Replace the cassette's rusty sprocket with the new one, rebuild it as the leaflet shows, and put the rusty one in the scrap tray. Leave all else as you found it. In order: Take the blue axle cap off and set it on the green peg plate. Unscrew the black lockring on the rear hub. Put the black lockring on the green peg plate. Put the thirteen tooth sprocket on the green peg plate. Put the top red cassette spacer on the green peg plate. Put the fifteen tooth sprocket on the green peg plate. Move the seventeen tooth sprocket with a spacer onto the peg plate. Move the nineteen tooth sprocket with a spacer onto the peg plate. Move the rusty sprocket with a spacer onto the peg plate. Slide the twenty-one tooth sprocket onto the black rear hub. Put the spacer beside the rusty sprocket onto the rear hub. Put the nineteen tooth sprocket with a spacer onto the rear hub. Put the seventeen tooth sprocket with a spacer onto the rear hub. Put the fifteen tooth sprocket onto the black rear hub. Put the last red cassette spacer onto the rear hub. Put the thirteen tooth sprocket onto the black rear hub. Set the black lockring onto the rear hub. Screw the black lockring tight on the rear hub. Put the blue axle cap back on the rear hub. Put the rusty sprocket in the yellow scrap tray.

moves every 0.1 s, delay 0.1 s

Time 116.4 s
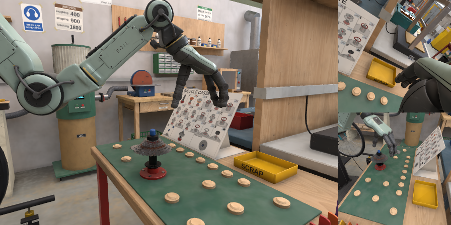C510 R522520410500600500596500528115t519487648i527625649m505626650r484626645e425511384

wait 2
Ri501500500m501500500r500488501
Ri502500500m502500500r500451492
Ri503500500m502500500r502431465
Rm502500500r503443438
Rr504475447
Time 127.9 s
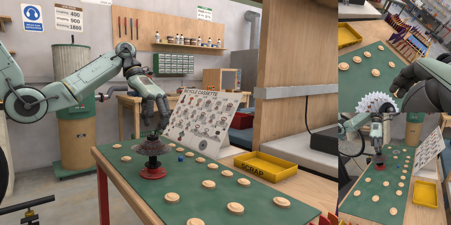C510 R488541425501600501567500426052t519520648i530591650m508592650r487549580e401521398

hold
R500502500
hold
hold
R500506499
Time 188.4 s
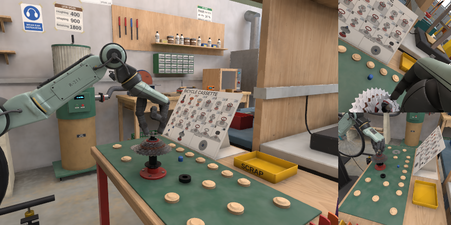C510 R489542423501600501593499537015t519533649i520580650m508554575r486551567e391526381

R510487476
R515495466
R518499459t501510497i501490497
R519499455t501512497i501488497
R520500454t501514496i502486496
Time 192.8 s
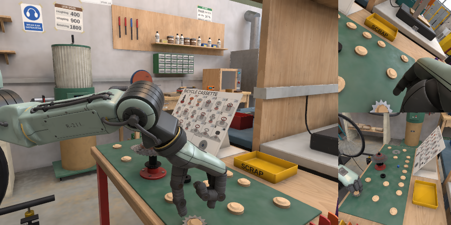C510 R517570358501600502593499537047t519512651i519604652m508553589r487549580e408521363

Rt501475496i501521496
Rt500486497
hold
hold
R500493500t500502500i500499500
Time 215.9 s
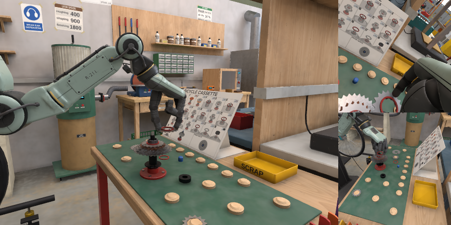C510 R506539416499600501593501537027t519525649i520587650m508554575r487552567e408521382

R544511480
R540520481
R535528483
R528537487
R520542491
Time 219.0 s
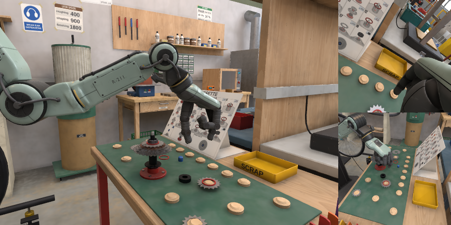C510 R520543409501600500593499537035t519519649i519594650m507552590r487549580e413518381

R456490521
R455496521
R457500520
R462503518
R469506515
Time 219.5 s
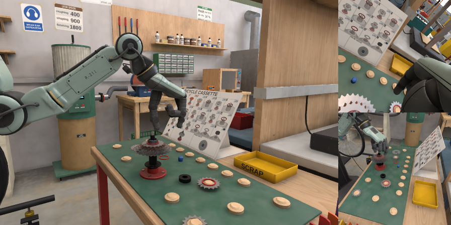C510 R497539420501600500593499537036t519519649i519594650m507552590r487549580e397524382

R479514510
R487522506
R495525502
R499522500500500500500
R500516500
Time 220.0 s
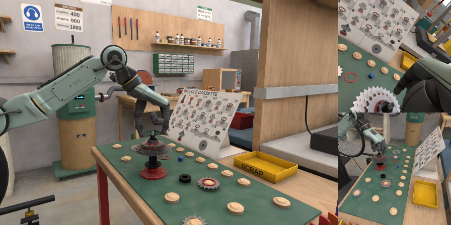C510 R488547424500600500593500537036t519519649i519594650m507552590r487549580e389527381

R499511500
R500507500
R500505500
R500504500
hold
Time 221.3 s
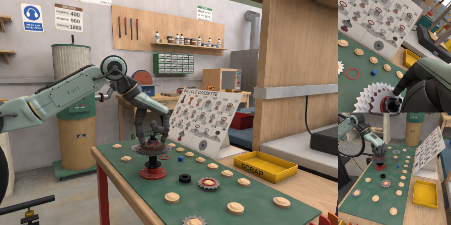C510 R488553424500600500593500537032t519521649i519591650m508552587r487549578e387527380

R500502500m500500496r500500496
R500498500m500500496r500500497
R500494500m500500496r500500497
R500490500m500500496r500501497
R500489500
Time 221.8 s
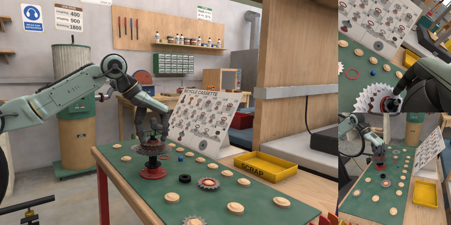C510 R488551424500600500593500537031t519522649i520592650m508552581r487549572e388527381

R500490500m500500496r500501497
R500493500
R500497500m500501497r500501497
hold
hold
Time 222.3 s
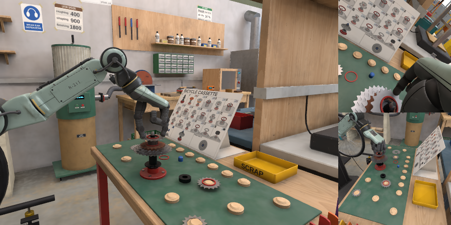C510 R488548424500600500593500537032t519522649i520592650m508553576r487551568e389527381

R500493500
R501485499
R503481493
R506481485
R511488473
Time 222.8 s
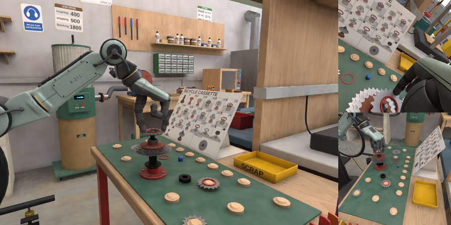C510 R490540420500600500593500537032t519522649i520592650m508553576r487551568e392526381

R515496463
R518503456
R519508454
R518516455
R516525459
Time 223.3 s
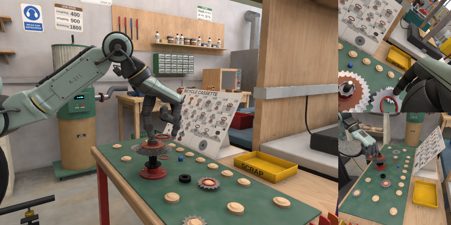C510 R499543397500600501593500537032t519522649i520592650m508553576r487551568e397525375

R513535468
R510542476
R506545485
R502544492
R500538497
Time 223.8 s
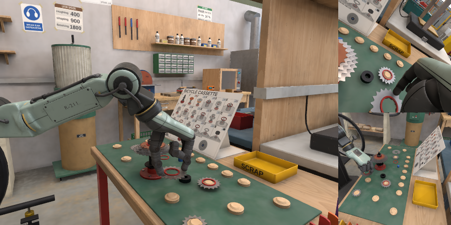C510 R504565385499600501593501537032t519522649i520592650m508553576r487551568e394526372

R500529500
R499520501
R499514501
R499510501
R500507501
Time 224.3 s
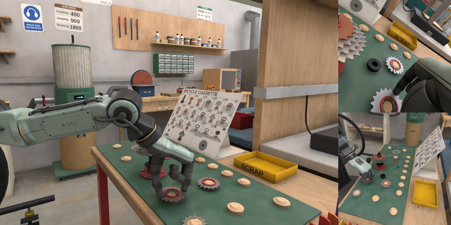C510 R504576384500600500593500537032t519522649i520592650m508553576r487551568e392526372

R500504500
hold
R500501500
hold
Rm500501500r500501499
Rt501513498i501486498m500500503r500500502
Rt501503499i500496499m500498508r500498507
Rt501495500i500503500m500499509r500498508
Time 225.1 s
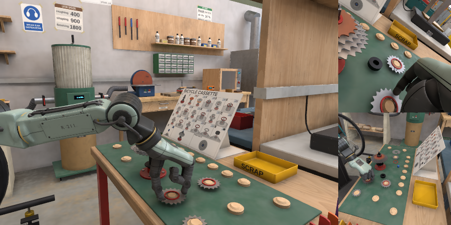C510 R504577385500600500593500537032t519522649i520592650m508553580r487550571e392526372

R500500500t500494500i500504500m500500507r500499507
R500494500t500494500i500505500m500501506r500499506
R500485500i500504500
R500473500t500499500i500501500
R500464501t500501500m500500501
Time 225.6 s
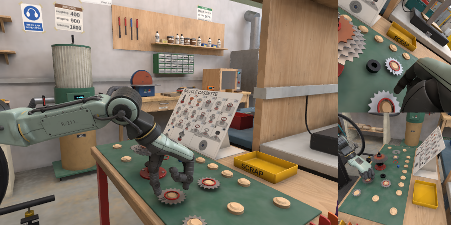C510 R504571385500600500593500537040t519515648i520597650m508553589r487548580e392526372

R499457505i500499500
R496452510
R493453519
R490458527t500498500i500502500
R486468536t500497500
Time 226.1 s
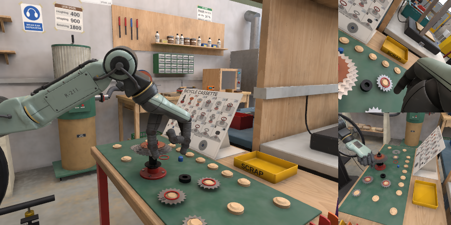C510 R501546392501600500593499537039t519516648i520596650m508553590r487548580e396525374

R483477542
R481486546
R481493546
R483499542
R487504534
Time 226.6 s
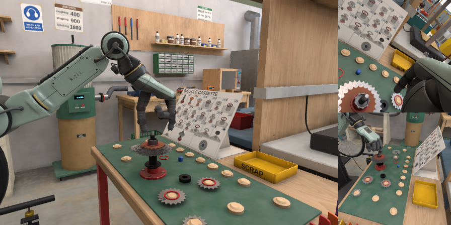C510 R491539416500600499593500537042t519514648i520598650m508553590r487548580e394526381

R491514523
R494523514
R497526506
R500524501
R500519499
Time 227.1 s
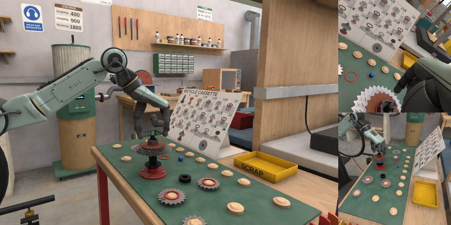C510 R488550424500600500593500537042t519514648i520598650m508553590r487548580e388527381

R500512499
R500508500
R500506500
hold
Ri500501500
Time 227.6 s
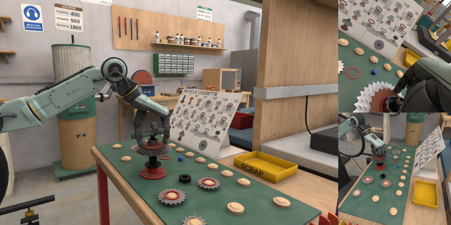C510 R488554424500600500593500537043t519514648i520598650m508553590r487548580e387527380

Rt500503500i500498500
Rt500506500i500495500
Rt501510500i500491500
Rt500512500i500489500
Rt501506500i501494500m500500499r500500499
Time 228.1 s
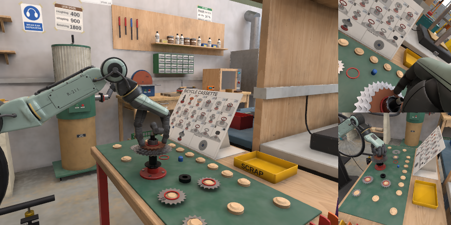C510 R488554424500600500593500537038t519517649i519594650m508553589r487548580e387527380

Rt501514499i502487499m500499496r500500496
Rt502520497i503481497
Rm500500496r500500496
R500499500m500500496r500500497
R500494500m500500496r500500497
R500490500m500500496r500500497
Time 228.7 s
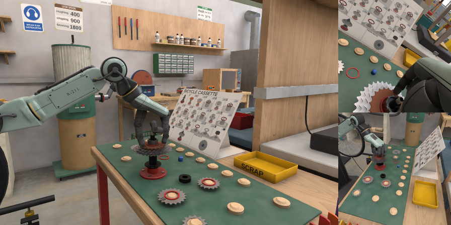C510 R488553424500600500593500537037t519517649i520594650m508552583r487548574e387527380

R500487500m500500496r500501497
R500488500
R500490500m500501497r500501497
R500494500
hold
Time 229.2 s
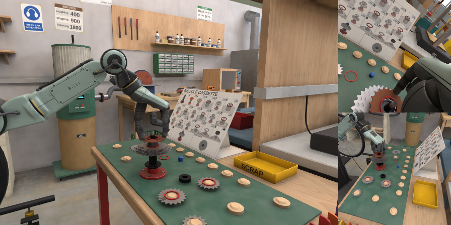C510 R488548424500600500593500537037t519517649i520594650m508553578r487550569e389527381

Rm500501498r500502498
hold
hold
R500493500500500499500
R499486501501500499500
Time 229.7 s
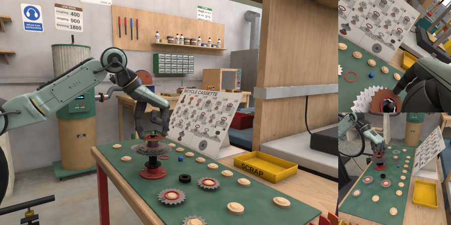C510 R488546424500600500593500537038t519517649i520594650m508554575r487552567e389527381

R494481505501500499500
R488481510501500499500
R480487520501500499500
R473496528
R468503533
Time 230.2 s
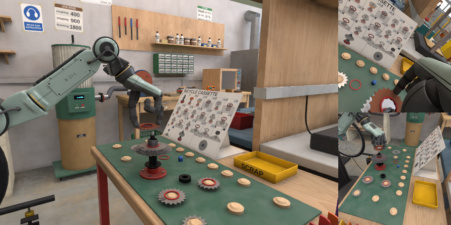C510 R480539432502600502593497537038t519517649i520594650m508554575r487552567e386527383

R465509535
R466518533
R470526530
R476536524
R482542517
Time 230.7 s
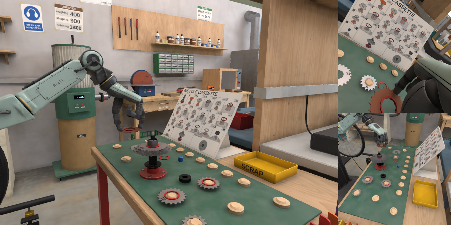C510 R463551449503600501593497537038t519517649i520594650m508554575r487552567e376529381

R489544510
R495543505
R498536502
R499529500
R500520500
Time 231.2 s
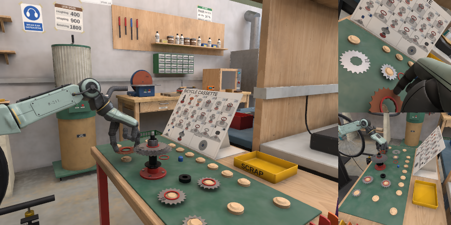C510 R459572453502600501593498537038t519517649i520594650m508554575r487552567e371529377

R501513500
R501509499
R500507499
R500504500
hold
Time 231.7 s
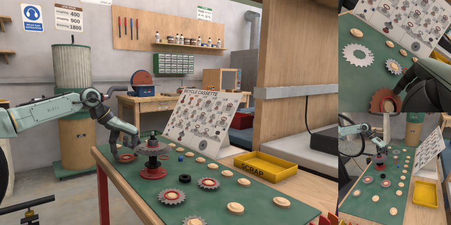C510 R460577453502600502593497537038t519517649i520594650m508554575r487552567e371529376

R500501500
hold
Rt502519497
Rt501513498i501487498m500499503r500499503
Rt501503500i500497500m500498509r500498506
Rt501496500i500504500m500501510r500497510
R500500500t501495500i500506500m500500510r500497508
R500495501500499500500t501494500i500507500r500499506
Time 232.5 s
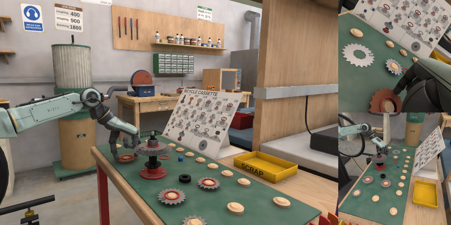C510 R460577453502600502593497537039t519516649i520596650m508553585r487549576e371529376

R501489503t500497500i500501500
R502483510500498500500
R503482519499497500500t500502500
R506488530499496500500
R509496539500496501500
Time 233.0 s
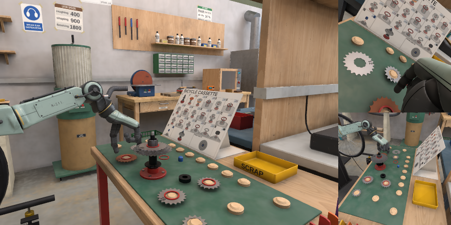C510 R461570459502600501591498541044t520513649i520599650m508553589r487548580e376528382

R510499546500495501500
R509499547500495501500
R508499544500495501500
R508501538500496500500
R506506529500497500500
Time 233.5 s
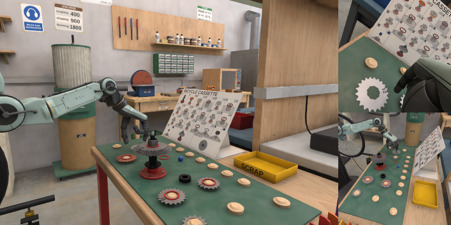C510 R466570483500600500587500549043t520514649i520599650m508553589r487548580e389523400

R504512519500497500500
R502513510501498500500
R500511503501499500500
hold
R500502499
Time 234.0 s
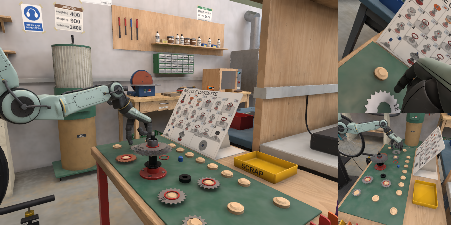C510 R467576491499600499585501552043t520514649i520599650m508553589r487548580e391522403

hold
hold
hold
R499504500
R499508500
